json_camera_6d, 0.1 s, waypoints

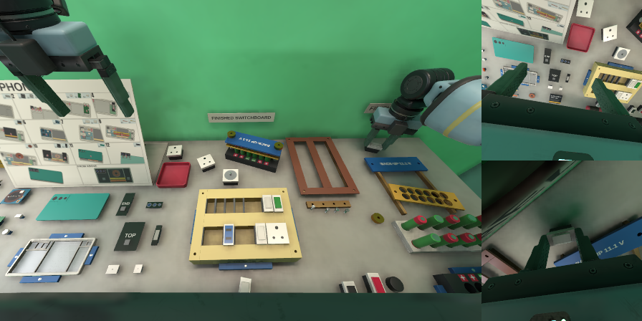R 463 -57 587, 1 64 76, 94 25 -22, 43. L -267 -94 310, 0 65 76, 100 0 0, 110. Base. Head 0 50. Camera 448, 0 -64 -77
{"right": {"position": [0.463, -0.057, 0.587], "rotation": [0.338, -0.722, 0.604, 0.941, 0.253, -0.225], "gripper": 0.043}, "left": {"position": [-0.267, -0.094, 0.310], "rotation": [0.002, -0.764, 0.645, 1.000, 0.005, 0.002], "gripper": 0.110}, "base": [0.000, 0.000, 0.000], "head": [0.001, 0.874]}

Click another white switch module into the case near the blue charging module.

{"right": {"position": [0.463, -0.069, 0.572], "rotation": [0.340, -0.721, 0.603, 0.940, 0.254, -0.226], "gripper": 0.034}, "left": {"position": [-0.266, -0.094, 0.309], "rotation": [0.001, -0.767, 0.642, 1.000, 0.001, -0.001], "gripper": 0.110}, "base": [0.000, 0.000, 0.000], "head": [0.016, 0.866]}
